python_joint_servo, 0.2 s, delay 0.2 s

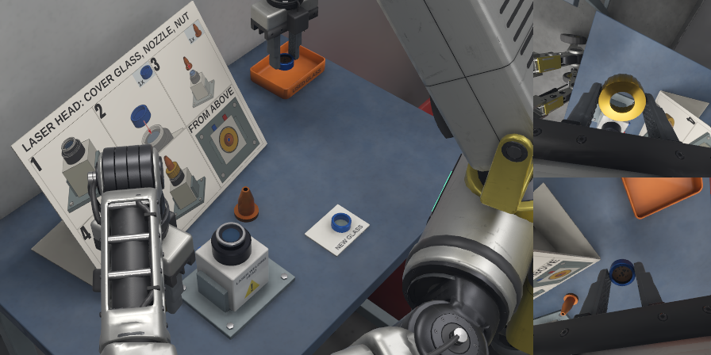R joints 108 54 -108 85 -79 88 -127, 493 -331 161, 0 0 -100, -41 -91 0, 33. L joints 112 57 -94 112 107 -99 142, 391 238 232, 0 0 -100, 100 -6 0, 55. Torso joints 418. Base. Camera 2 673 1039, 32 -61 -73, -89 -46 0
right.servo_j([1.887, 0.948, -1.878, 1.482, -1.383, 1.544, -2.216])
right.gripper.move(0.033)
left.servo_j([1.957, 0.998, -1.633, 1.954, 1.864, -1.734, 2.484])
left.gripper.move(0.055)
torso.move(0.418)
base.move(0.000, 0.000, 0.000)

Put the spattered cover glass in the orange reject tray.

right.servo_j([1.826, 0.959, -1.896, 1.158, -1.395, 1.527, -2.492])
right.gripper.move(0.023)
left.servo_j([1.958, 0.997, -1.632, 1.952, 1.865, -1.735, 2.484])
left.gripper.move(0.043)
